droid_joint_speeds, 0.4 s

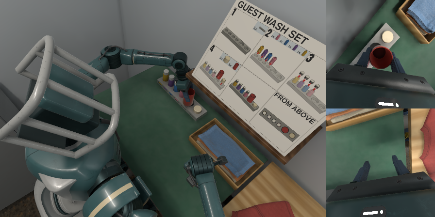R joints 112 78 -108 140 -92 84 -119, 328 -274 122, 17 0 -99, 0 -100 0, 64. L joints 84 24 -82 72 88 -74 -13, 592 65 102, 17 -30 -94, -87 -50 0, 52. Torso joints 278. Base. Camera 41 -383 939, 38 45 -81, 79 -61 4

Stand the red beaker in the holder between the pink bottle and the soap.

[0.00, 0.00, 0.00, 0.00, 0.01, 0.00, 0.00, 0.42, 0.04, -0.06, -0.09, -0.20, 0.09, 0.06, -0.14, 0.56, -0.002, 0.000, 0.000, 0.000]
